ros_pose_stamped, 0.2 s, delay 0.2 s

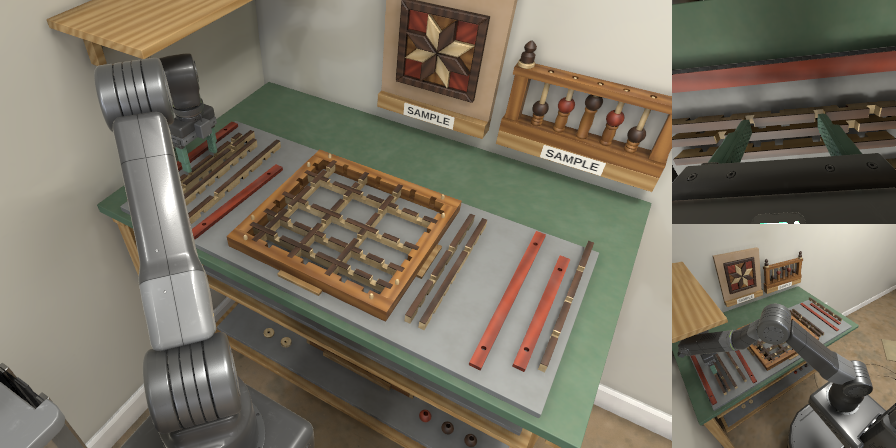R 557 463 876, 0 0 -100, 100 -1 0, 81. Base. Camera -165 -384 1661, 61 39 -69, 53 -85 -1
pose: {position: {x: 0.5567, y: 0.4627, z: 0.8759}, orientation: {x: 0.711, y: 0.703, z: 0.000, w: 0.000}}
gripper: {position: 0.0813}
base: {forward: 0.0000, left: 0.0000, turn_left: 0.000}

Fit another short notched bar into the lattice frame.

pose: {position: {x: 0.5568, y: 0.4627, z: 0.8653}, orientation: {x: 0.711, y: 0.703, z: 0.000, w: 0.000}}
base: {forward: -0.0002, left: 0.0000, turn_left: 0.000}
